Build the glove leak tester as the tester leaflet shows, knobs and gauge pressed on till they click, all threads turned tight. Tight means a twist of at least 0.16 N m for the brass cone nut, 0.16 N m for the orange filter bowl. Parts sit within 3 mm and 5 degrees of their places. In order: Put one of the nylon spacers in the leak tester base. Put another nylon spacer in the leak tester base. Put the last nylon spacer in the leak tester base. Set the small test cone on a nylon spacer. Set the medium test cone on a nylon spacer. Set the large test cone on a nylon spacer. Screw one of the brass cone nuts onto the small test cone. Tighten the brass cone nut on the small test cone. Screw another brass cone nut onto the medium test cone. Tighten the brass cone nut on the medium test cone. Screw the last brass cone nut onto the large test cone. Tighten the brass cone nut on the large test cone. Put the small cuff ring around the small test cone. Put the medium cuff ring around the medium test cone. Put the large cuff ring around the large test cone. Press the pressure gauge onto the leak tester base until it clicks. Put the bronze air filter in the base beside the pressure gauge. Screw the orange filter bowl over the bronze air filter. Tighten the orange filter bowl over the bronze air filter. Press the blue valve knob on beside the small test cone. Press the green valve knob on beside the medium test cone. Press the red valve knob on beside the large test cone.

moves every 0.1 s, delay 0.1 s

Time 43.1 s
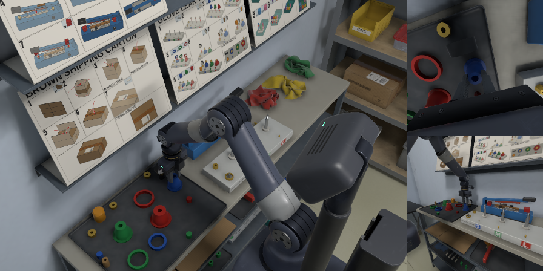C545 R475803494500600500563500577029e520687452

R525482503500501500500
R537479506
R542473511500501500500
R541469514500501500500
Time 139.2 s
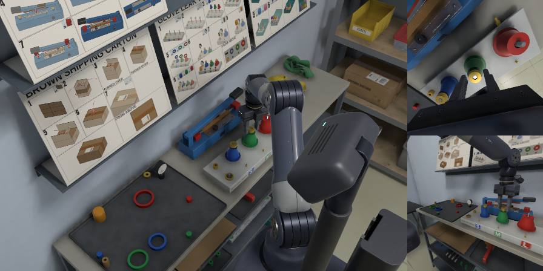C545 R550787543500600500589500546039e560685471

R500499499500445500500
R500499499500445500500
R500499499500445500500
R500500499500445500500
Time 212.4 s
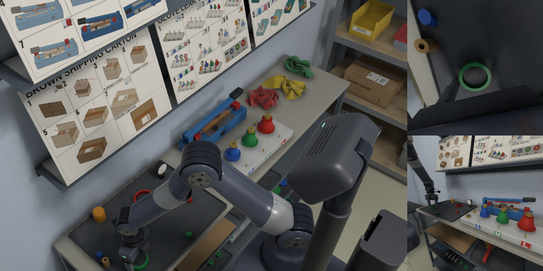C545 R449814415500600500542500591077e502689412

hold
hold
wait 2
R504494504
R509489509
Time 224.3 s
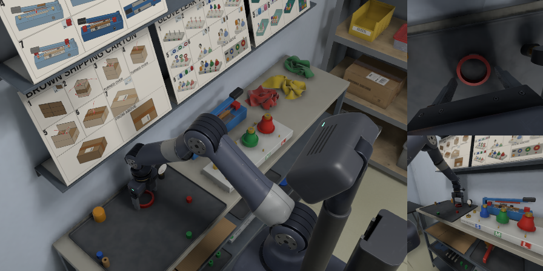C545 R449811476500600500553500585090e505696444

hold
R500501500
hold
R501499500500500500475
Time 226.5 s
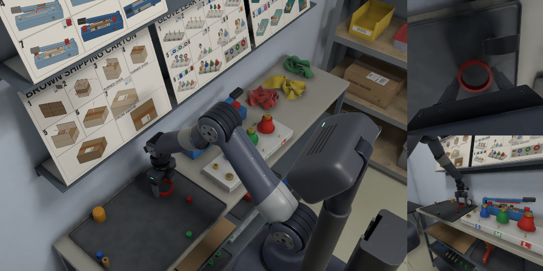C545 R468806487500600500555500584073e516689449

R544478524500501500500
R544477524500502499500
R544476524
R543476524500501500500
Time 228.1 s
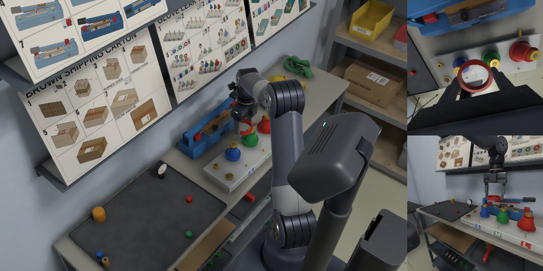C545 R540774533500600500561500579073e557678461

R536510540500502500500
R535510538
R534510536501502499500
R530508531
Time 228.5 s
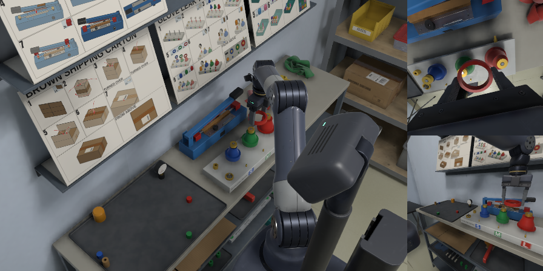C545 R558778552500600499563501577073e564688474

R523506524501501500500
R514504515
R507501507
hold
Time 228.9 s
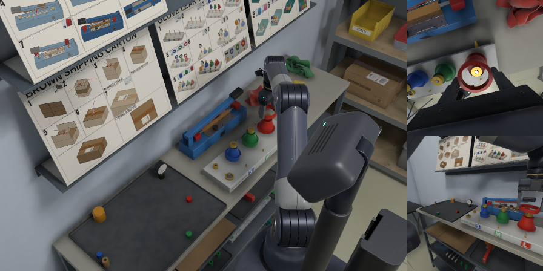C545 R569781563500600500565500576073e568698482

hold
hold
hold
hold
R499500498
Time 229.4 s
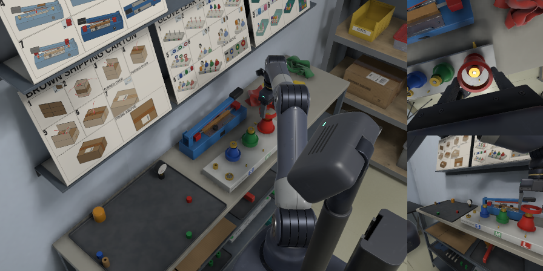C545 R569781564500600500565500576073e568698483

R498500498
hold
hold
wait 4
R500506499
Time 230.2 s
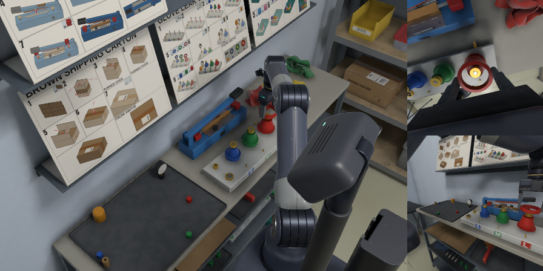C545 R568781564500600500565500576073e568698483

R501514498
R501523498
R500528499
R500526499
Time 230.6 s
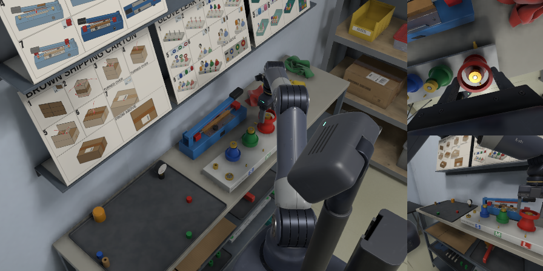C545 R569789563500600500565500576073e568700484

R500521499
R500515499
R500513498
R500510498
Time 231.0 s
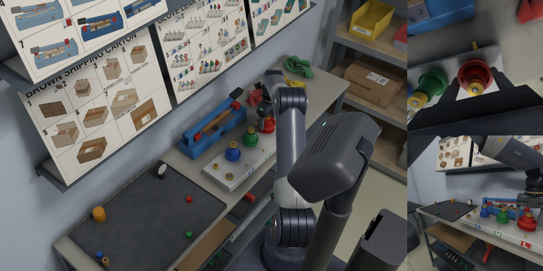C545 R569798563500600500565500576073e568704486

R500508499
R500504500
R500501499
hold
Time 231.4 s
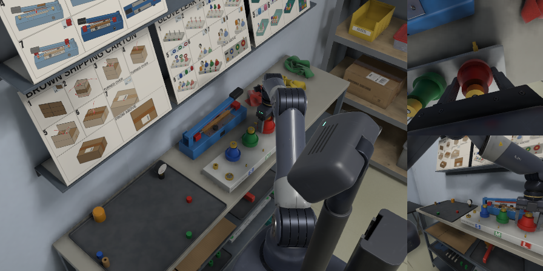C545 R569801563500600500565500576073e568705487

R500499499
R500499499500500500514
hold
hold
hold
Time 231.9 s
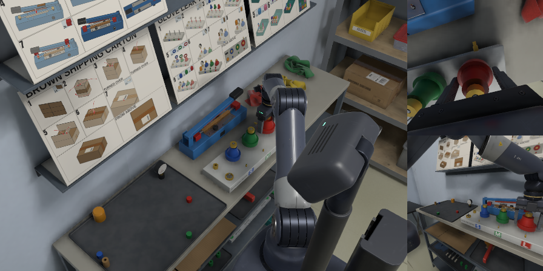C545 R569801563500600500565500576080e568705487

hold
hold
R500490500
R500480500
R499467499
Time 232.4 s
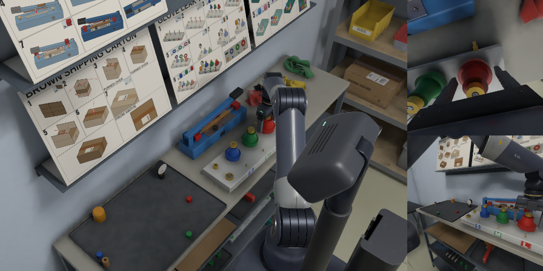C545 R569798563500600500565500576087e568705487

R498459497500500500476
R491462491
R482470485501500501500
R471481477501500502500
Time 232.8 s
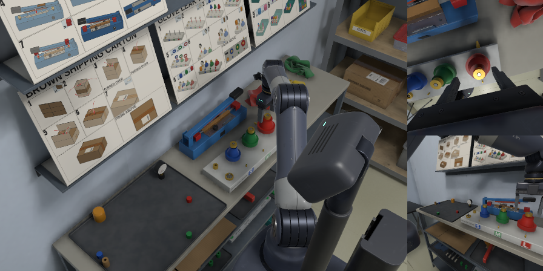C545 R566783561500600501565500576072e567697482

R464487471502500502500
R460491468502500502500
R461492468502500503500
R460492467501500503500
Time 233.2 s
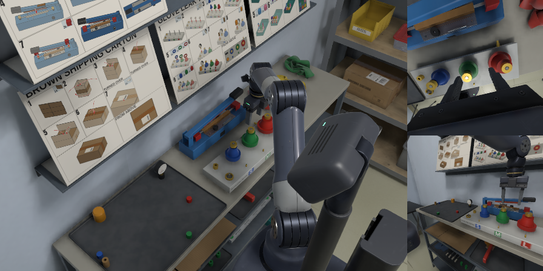C545 R552778550497600503565499576063e561686472

R460492467501500503500
R460492468502500502500
R461492468502500502500
R460492468502499503500
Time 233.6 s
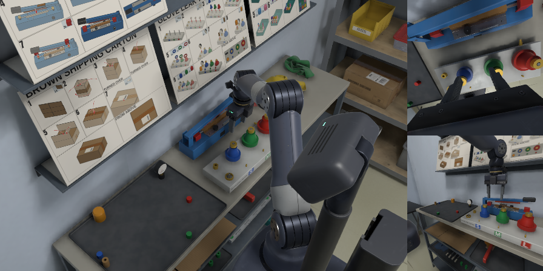C545 R533775535493600507565499576063e556677460

R460492468502499503500
R461493468501500503500
R460495468501500503500
R461501469502500503500
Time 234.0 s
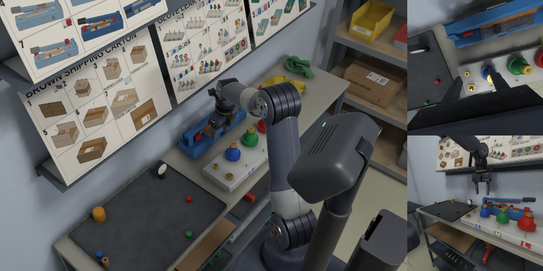C545 R515772521489599509565500576063e551672449

R461507468502500502500
R463513470502500502500
R463517471501500503500
R463519470501499503500
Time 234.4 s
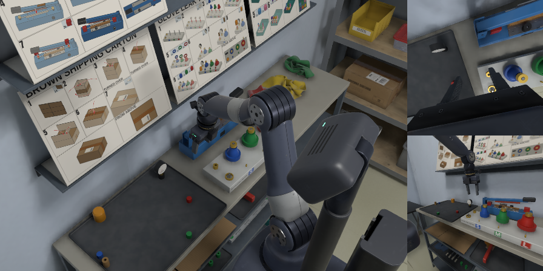C545 R500775509487598512565499576063e546670443

R464518470502499503500
R466517472502500502500
R471514477501500502500
R479510483501500502500
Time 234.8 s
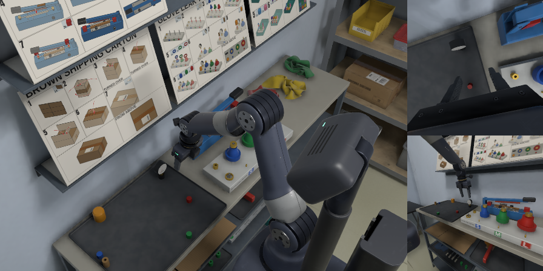C545 R484783496483598515564499577063e538671440

R487507489
R494503495
hold
hold
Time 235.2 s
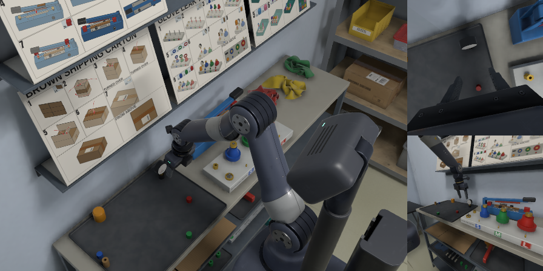C545 R477787491482597516564499577063e534673439

R501499500
hold
hold
R502499500
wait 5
R501500500
hold
hold
R501499500
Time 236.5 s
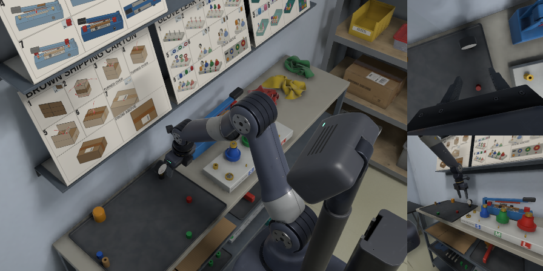C545 R478787491482597516564500577063e534673439

R500500501
R496504504
R492510508
R487514511
R485516513
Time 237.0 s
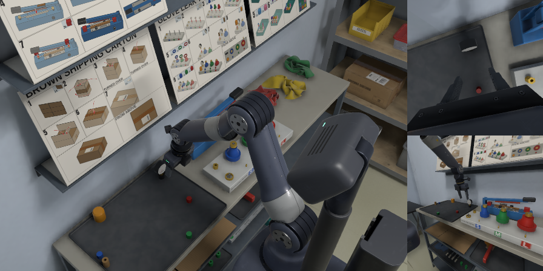C545 R476789492482597515564500577063e532675442

R486515512
R488513510
R489511510
R489511510
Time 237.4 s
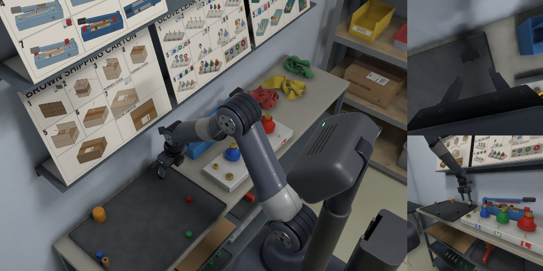C545 R469795498482597515564500577063e525681447

R489512510
R489512509
R491509508
R492507507
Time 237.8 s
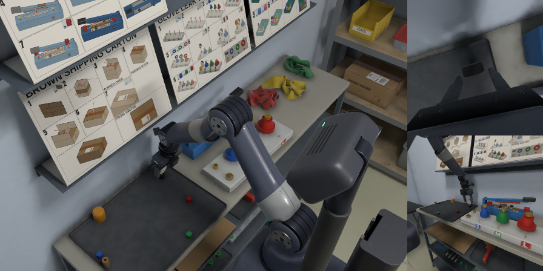C545 R464801502482597515564500577063e521686451

R496504504
hold
hold
R501499500500500501476
